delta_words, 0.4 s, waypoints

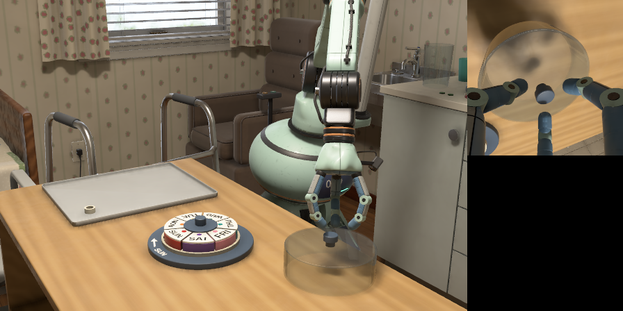R 194 454 1042, -4 94 -35, -10 -35 -93, 48, tips 0 -32 146, 28 16 146, -27 15 146. Base. Camera 556, 0 30 96, 100 0 0

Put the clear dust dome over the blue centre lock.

R left 3 down 1 near 1 tipaway 0 close 5t500504500i496498500m503498500 B500500500
